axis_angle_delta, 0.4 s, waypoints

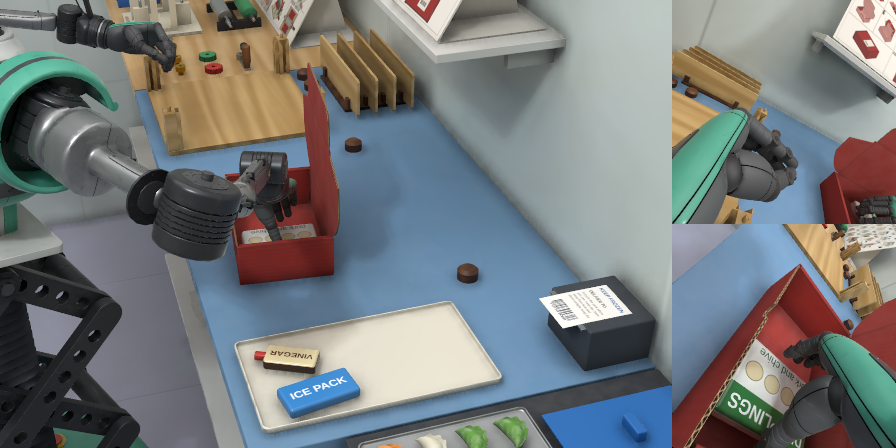R 416 -233 40, 19 -10 -98, 49 87 0, 96, tips 15 -13 122, 21 104 125, 4 106 125, -12 107 121, -28 105 102. L 482 211 213, 1 -95 -31, -100 1 -7, 0, tips 15 -41 124, 21 -51 126, 4 -49 125, -13 -51 122, -28 -53 109. Base. Camera -424 -1422 975, 54 66 -53, 77 -64 -1

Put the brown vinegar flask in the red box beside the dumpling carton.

right position: -1.8 -1.8 6.5; rotation: -0.05 -0.10 -0.99 1.5; gripper: 9.6; thumb: 0.0 0.0 0.0; index: 0.0 0.2 0.0; middle: 0.0 0.0 0.0; ring: 0.0 -0.1 0.0; little: 0.0 -0.1 0.0
left position: 0.0 0.0 0.0; thumb: 0.1 -0.2 -0.1; index: 0.0 0.2 -0.1; middle: 0.0 0.1 0.0; ring: 0.0 0.0 0.0; little: 0.0 -0.1 0.0
base: 0.0 0.0 0.0
